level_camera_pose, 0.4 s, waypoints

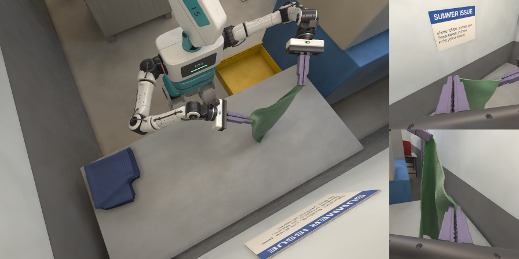R 219 893 355, 94 32 -6, -6 0 -100, 3. L 405 754 457, -8 34 -94, -100 0 9, 3. Base. Camera 2154, -2 94 33, 100 2 0
R555723339594532494494500400003 L601689364492534406400500509003 B500500500

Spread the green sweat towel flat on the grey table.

R547714336593538497496500400000 L597689361475533409404500526000
